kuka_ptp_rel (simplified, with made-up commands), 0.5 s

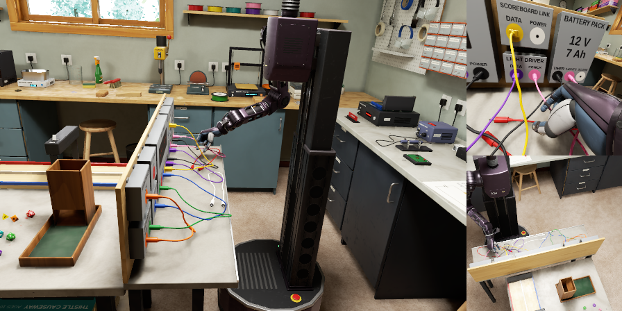R joints -19 22 -28 107 -28 -37 93, 359 -90 63, 33 46 -83, 88 -48 9, 11, tips 13 22 105, 13 56 105, 6 36 62, -8 33 56, -18 33 50. Torso joints 821. Base. Camera 348 1328 611, -9 -92 -38, -100 7 6

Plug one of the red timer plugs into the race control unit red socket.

PTP_REL {A1 1.26, A2 -0.74, A3 -0.63, A4 -5.44, A5 -3.00, A6 3.89, A7 3.19}
GRIP(11.2)
